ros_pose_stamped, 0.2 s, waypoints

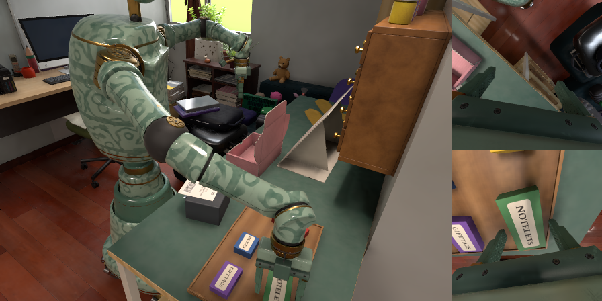R 481 -622 36, -6 -19 -98, 95 -32 0, 78. L 438 263 197, 0 0 -100, 0 100 0, 110. Base. Camera 348 -989 629, 2 86 -52, 100 -1 2
right_pose: {position: {x: 0.4807, y: -0.6221, z: 0.0362}, orientation: {x: 0.808, y: 0.581, z: -0.081, w: 0.060}}
right_gripper: {position: 0.0780}
left_pose: {position: {x: 0.4378, y: 0.2629, z: 0.1967}, orientation: {x: 0.000, y: -1.000, z: 0.000, w: 0.000}}
left_gripper: {position: 0.1100}
base: {forward: 0.0000, left: 0.0000, turn_left: 0.000}

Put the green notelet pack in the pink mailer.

right_pose: {position: {x: 0.4813, y: -0.6220, z: 0.0273}, orientation: {x: 0.808, y: 0.581, z: -0.080, w: 0.061}}
left_pose: {position: {x: 0.4378, y: 0.2628, z: 0.1966}, orientation: {x: 0.000, y: -1.000, z: 0.000, w: 0.000}}
